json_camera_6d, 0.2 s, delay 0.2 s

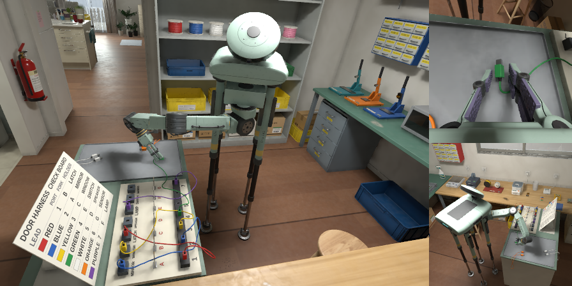R -317 72 1393, 53 80 28, 8 28 -96, 32. Base. Camera 861, 7 -84 -54
{"arm": {"position": [-0.317, 0.072, 1.393], "rotation": [0.845, -0.529, -0.082, 0.082, 0.279, -0.957], "gripper": 0.032}, "base": [0.000, 0.000, 0.000]}

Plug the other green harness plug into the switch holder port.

{"arm": {"position": [-0.317, 0.073, 1.393], "rotation": [0.845, -0.528, -0.081, 0.082, 0.279, -0.957], "gripper": 0.000}, "base": [0.000, 0.000, -0.001]}
